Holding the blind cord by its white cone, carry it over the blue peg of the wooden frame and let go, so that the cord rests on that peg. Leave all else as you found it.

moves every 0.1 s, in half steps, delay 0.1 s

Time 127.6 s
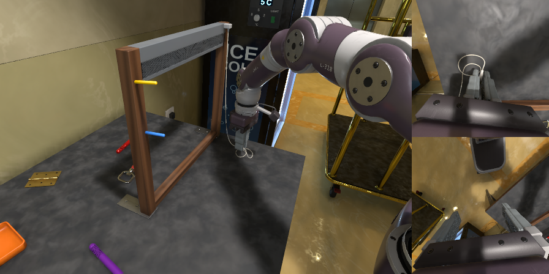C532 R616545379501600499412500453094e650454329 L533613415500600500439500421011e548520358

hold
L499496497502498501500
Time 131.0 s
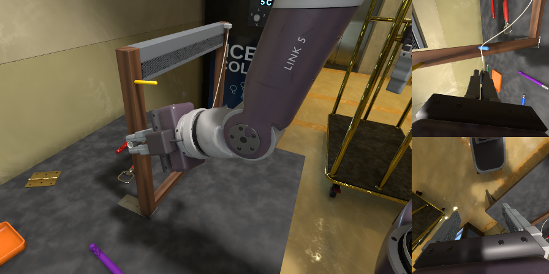C532 R616545378501600499412500453094e649454329 L469561338422544545525588459010e537471300

L500568496522484481500
L507568504521486478500
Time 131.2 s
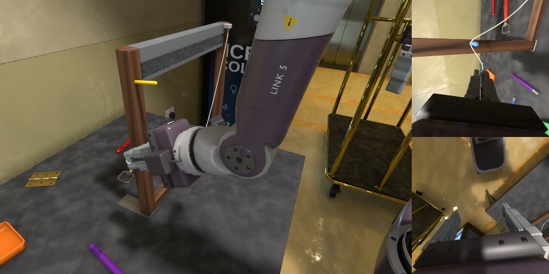C532 R616545379501600499412500453094e649454329 L468568337422545543533589468010e532475302

L510566511521486478500
L511566512522486476500
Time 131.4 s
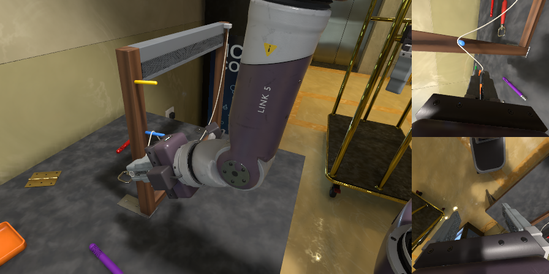C532 R616545379501600500412500453094e649454329 L469576338423548543542588477010e528480304

L510566511524486477500
L511568509522486476500
